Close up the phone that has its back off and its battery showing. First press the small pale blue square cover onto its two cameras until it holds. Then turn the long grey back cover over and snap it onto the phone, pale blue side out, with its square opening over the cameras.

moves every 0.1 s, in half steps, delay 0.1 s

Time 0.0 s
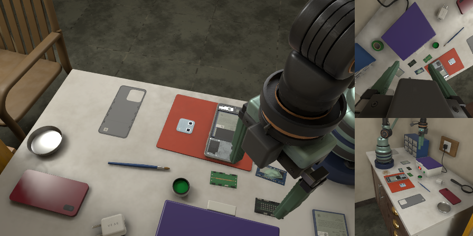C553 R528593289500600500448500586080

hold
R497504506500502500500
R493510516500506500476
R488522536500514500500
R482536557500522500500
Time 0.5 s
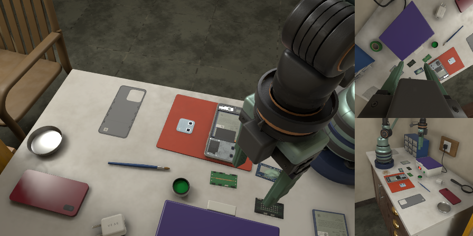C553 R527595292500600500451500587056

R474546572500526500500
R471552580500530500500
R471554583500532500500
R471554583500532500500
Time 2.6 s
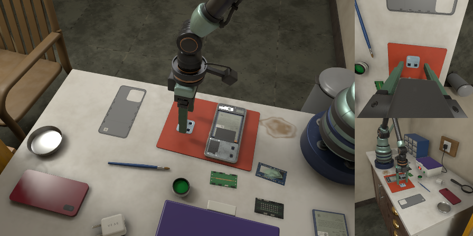C553 R506642352500600500527500596056

R497518497500502500500
R497518497
R497518497
R499518499
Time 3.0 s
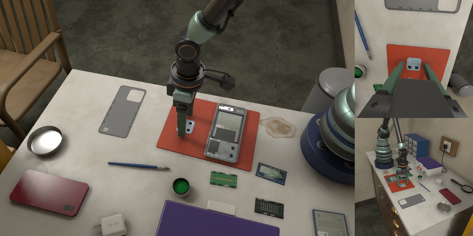C553 R506645351500600500528500596056

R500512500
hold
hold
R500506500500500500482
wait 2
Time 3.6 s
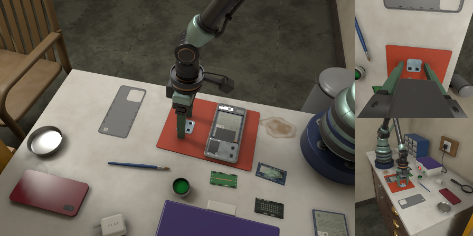C553 R506647351500600500528500596056

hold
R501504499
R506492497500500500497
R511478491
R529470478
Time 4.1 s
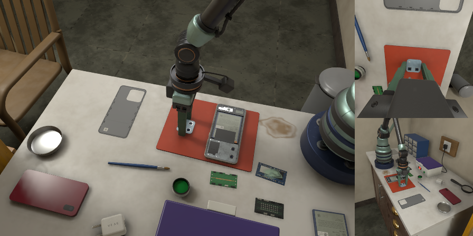C553 R506646351500600500528500596041

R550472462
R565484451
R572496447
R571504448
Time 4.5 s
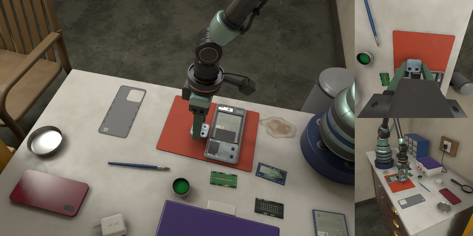C553 R516641343500600500528500596041

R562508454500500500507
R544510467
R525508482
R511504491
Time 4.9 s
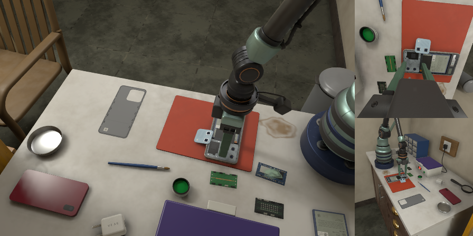C553 R529642334499600500528500596038

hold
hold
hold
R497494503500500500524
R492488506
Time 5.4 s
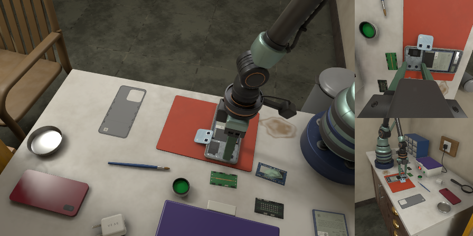C553 R530642333499600500528500596038

R476490516
R463496528501498499500
R454498534
R453502535500498500500
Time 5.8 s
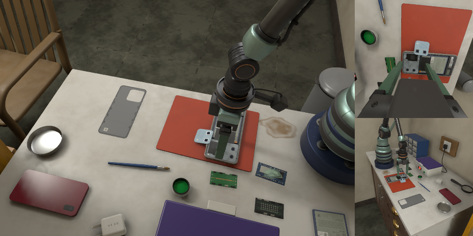C553 R525641336500600500527500596062

R460514528
R471524519
R485524510
R496520504
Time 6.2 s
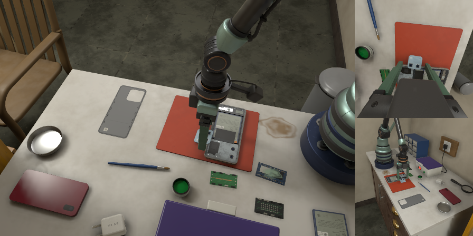C553 R517643342500600500526500596062

R499512501
R500506500
hold
hold
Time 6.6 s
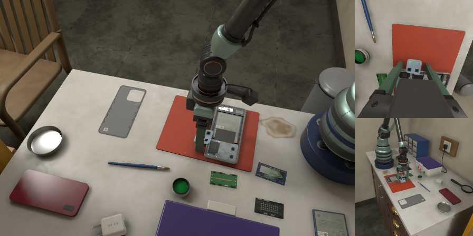C553 R516646343500600500527500596062

R500500500500498500476
hold
R500500500500500500500
hold
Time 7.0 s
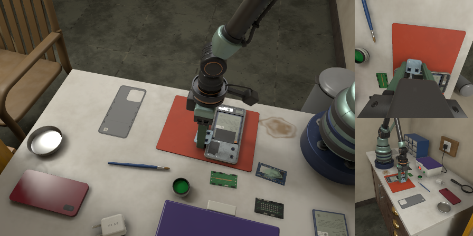C553 R516647343500600500526500597041

R500500500
R493500502500500500496
R486500503
R485500505
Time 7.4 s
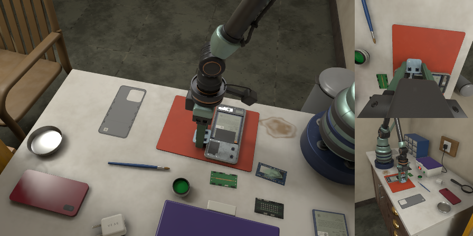C553 R515646343500600500526500597041

R482498505
hold
R496500502500500500516
hold
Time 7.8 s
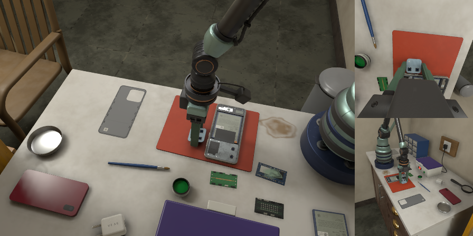C553 R513646344500600500526500597041

R500500500
hold
R500498500
R500492500
R500486500
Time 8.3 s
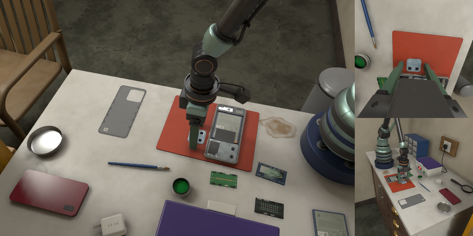C553 R513646344500600500526500597057

hold
R500496500
hold
hold
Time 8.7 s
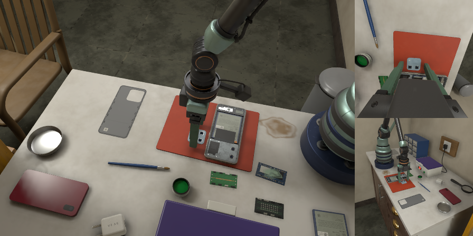C553 R513644344500600500526500597057

R500504500500498500500
hold
R500504500500496500500
R500506500500496500500
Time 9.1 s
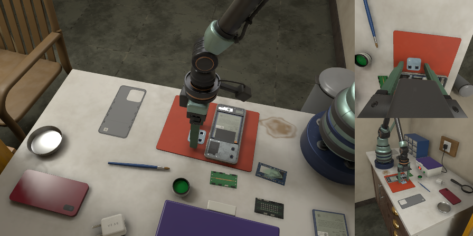C553 R513645344500600500525500597057

R500510500
R500514500
hold
hold
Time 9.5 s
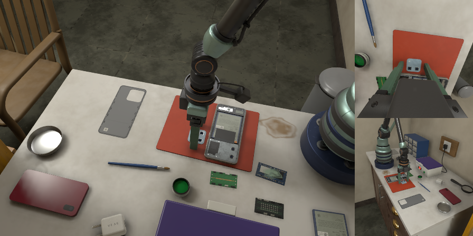C553 R513647344500600500523500597057

R500506500500500500481
hold
hold
hold
R501504499
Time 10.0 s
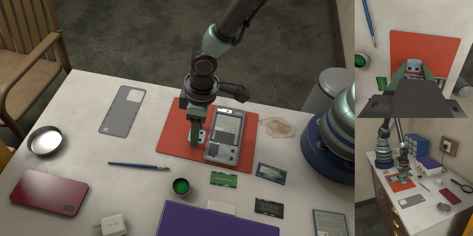C553 R513647344500600500523500597041

R503492497
R510478493
R532470481
R553474467500502500500
R565488457500504500500
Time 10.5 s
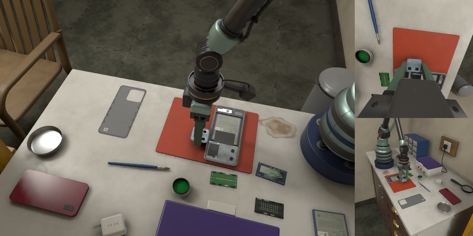C553 R516643342500600500523500597041

R565502457500504500500
R550508467
R529510481
R514506491
